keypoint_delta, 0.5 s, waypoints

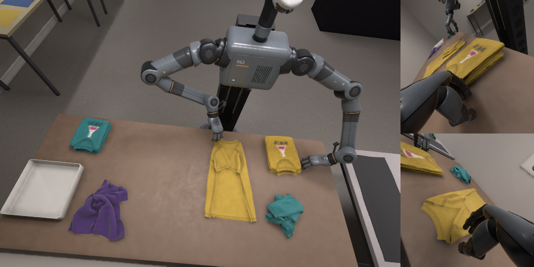R 172 996 558, -1 100 -7, 36 -6 -93, 30, tips 17 24 124, 26 70 125, 6 70 124, -15 70 121. L 751 1064 414, -2 100 0, 100 2 -3, 29, tips 17 -24 124, 26 -70 125, 6 -70 125, -15 -70 121. Base. Camera 1085, 6 87 49, 100 -7 0

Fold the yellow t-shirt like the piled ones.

R500500500498500505501500496t500500500i500500500m500501500r499501500 L469499492505501497496501500t500500500i500500500m500500500r500500500 B500500500
